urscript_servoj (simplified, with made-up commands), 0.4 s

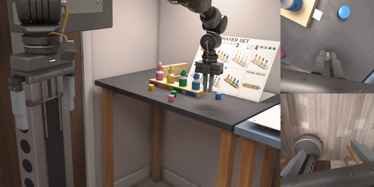R joints -48 125 24 114 -54 9 139, 432 -463 230, 0 0 -100, 0 -100 0, 110. L joints 86 -10 121 98 59 -8 -89, 465 418 70, 1 0 -100, 100 -4 1, 13. Torso joints 880. Base. Camera 880 -860 447, -49 82 -29, 86 51 1
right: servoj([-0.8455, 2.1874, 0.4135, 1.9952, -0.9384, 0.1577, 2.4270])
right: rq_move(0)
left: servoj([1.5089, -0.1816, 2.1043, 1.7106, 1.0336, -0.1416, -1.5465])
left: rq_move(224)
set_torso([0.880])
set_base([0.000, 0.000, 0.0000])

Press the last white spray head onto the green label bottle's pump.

right: servoj([-0.8426, 2.1877, 0.4139, 1.9970, -0.9402, 0.1587, 2.4284])
left: servoj([1.6298, -0.0507, 1.9950, 1.9959, 1.1659, -0.1130, -1.9491])
left: rq_move(254)
set_base([0.000, 0.000, 0.0001])
